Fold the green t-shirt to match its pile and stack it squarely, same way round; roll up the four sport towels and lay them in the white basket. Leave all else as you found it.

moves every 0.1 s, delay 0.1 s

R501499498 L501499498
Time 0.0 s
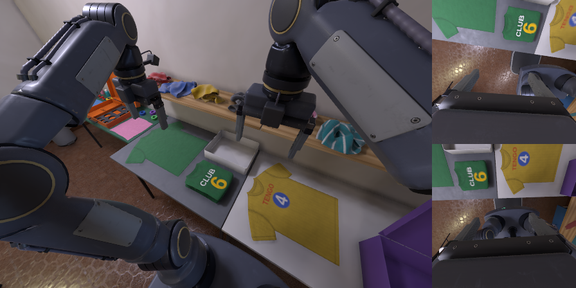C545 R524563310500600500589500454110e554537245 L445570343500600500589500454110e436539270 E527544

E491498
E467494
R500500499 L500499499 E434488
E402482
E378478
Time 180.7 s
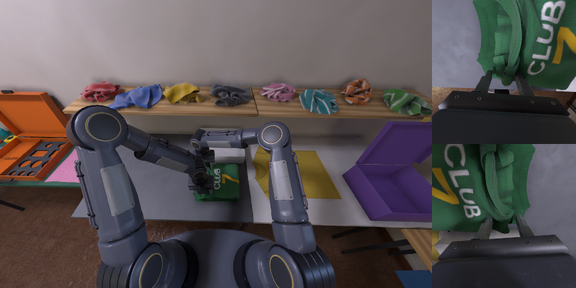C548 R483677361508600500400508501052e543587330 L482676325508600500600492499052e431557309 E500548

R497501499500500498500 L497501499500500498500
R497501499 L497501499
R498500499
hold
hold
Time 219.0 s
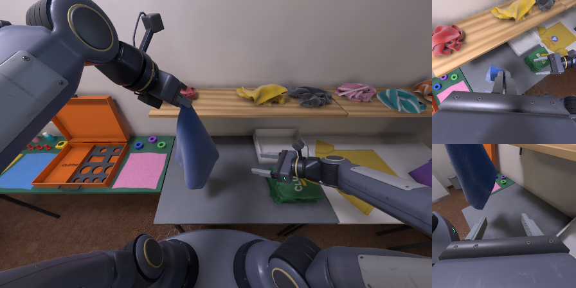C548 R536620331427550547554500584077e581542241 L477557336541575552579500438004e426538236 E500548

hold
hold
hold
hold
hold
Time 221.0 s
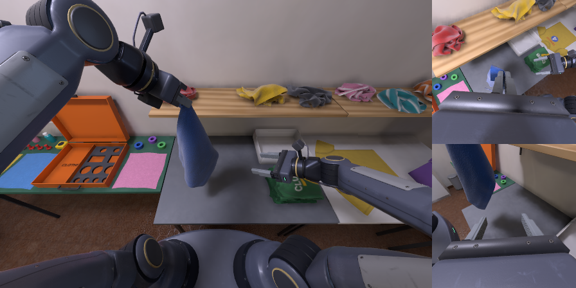C548 R536620331427550547554500584077e581542241 L477557336541575552579500438004e426538236 E500548

hold
hold
hold
hold
hold
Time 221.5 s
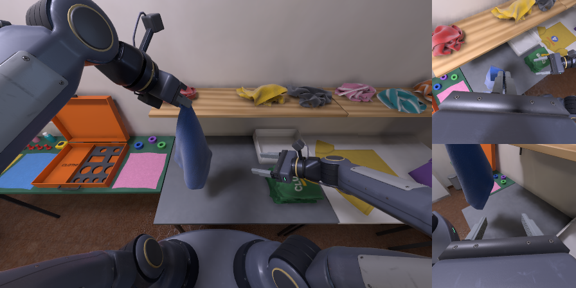C548 R536620331427550547554500584077e581542241 L477557336541575552579500438004e426538236 E500548

hold
hold
hold
hold
hold
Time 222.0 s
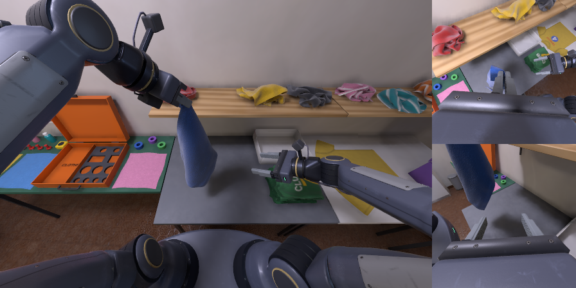C548 R536620331427550547554500584077e581542241 L477557336541575552579500438004e426538236 E500548

hold
hold
hold
hold
hold
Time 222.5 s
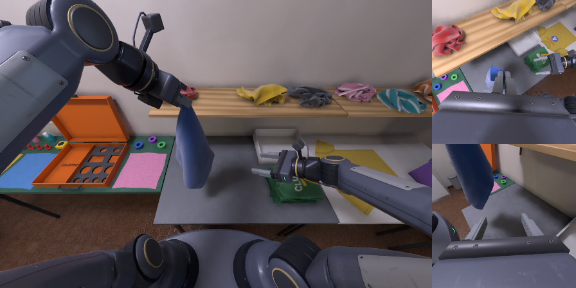C548 R536620331427550547554500584077e581542241 L477557336541575552579500438004e426538236 E500548

hold
hold
hold
hold
hold
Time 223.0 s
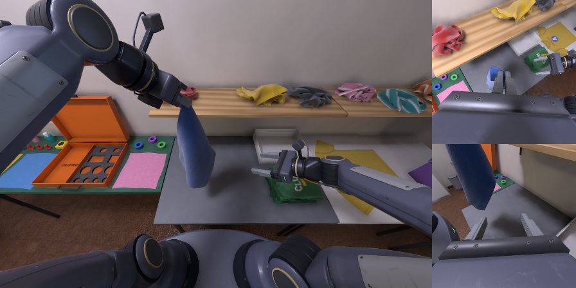C548 R536620331427550547554500584077e581542241 L477557336541575552579500438004e426538236 E500548

hold
hold
hold
hold
hold
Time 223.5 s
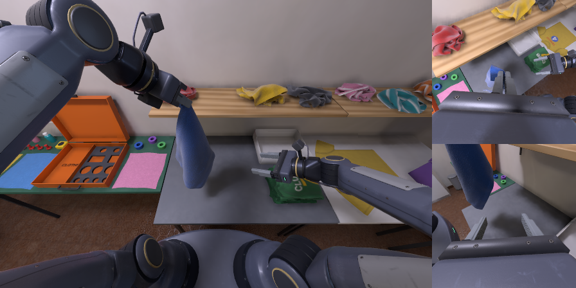C548 R536620331427550547554500584077e581542241 L477557336541575552579500438004e426538236 E500548

hold
hold
hold
hold
hold
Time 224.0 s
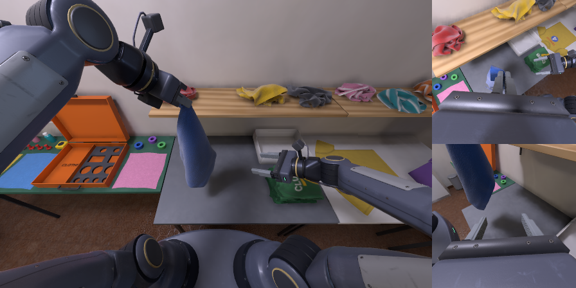C548 R536620331427550547554500584077e581542241 L477557336541575552579500438004e426538236 E500548

hold
hold
hold
hold
hold
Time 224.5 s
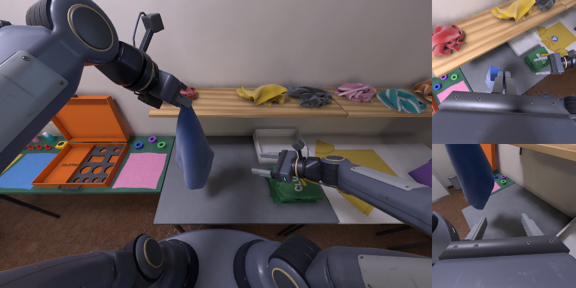C548 R536620331427550547554500584077e581542241 L477557336541575552579500438004e426538236 E500548

hold
hold
hold
hold
hold
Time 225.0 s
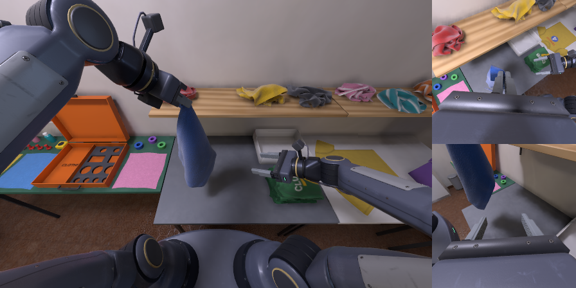C548 R536620331427550547554500584077e581542241 L477557336541575552579500438004e426538236 E500548

hold
hold
hold
hold
hold
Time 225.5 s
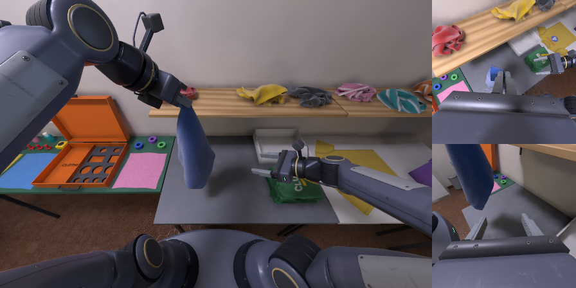C548 R536620331427550547554500584077e581542241 L477557336541575552579500438004e426538236 E500548

hold
hold
hold
hold
hold
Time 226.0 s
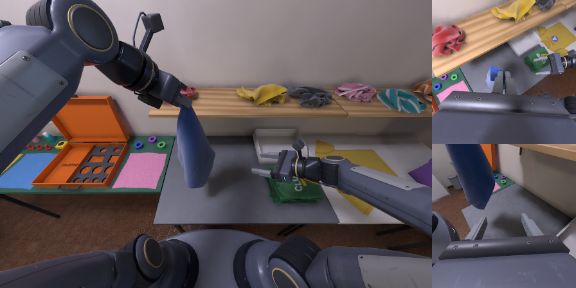C548 R536620331427550547554500584077e581542241 L477557336541575552579500438004e426538236 E500548

hold
hold
hold
hold
hold
